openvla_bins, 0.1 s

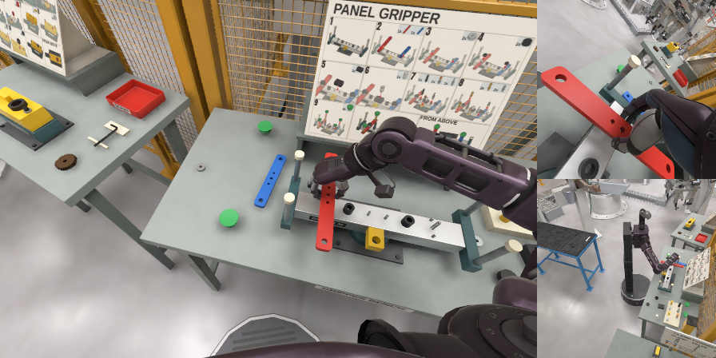R 133 36 573, 11 58 81, -97 -11 21, 27, tips 12 15 104, 19 55 105, 5 55 106, -9 36 47, -18 35 43. Base. Head -8 55. Camera 604, 0 -57 -82

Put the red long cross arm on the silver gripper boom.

128 129 130 128 129 129 40 128 128 128 128 128 128 128 128 128 128 128 128 128 128 128 128 128 128 128 128
